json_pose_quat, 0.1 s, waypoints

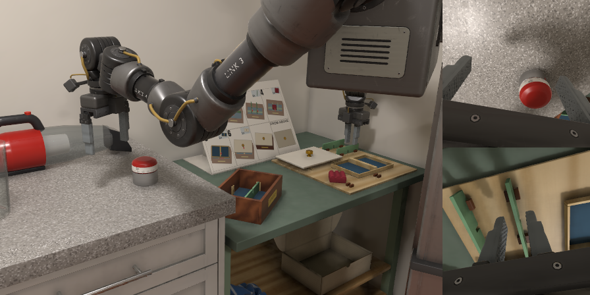R 226 -801 837, 0 0 -100, -89 46 0, 26. L 626 97 1019, 0 0 -100, 0 -100 0, 110. Base. Camera -72 866 1339, 43 -84 -31, -89 -46 1
{"right": {"position": [0.226, -0.801, 0.837], "rotation": [0.001, -0.519, 0.855, 0.001], "gripper": 0.026}, "left": {"position": [0.626, 0.097, 1.019], "rotation": [0.000, -1.000, 0.000, 0.000], "gripper": 0.110}, "base": [0.000, 0.000, 0.000]}

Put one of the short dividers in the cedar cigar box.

{"right": {"position": [0.223, -0.803, 0.824], "rotation": [0.000, -0.523, 0.853, -0.001]}}
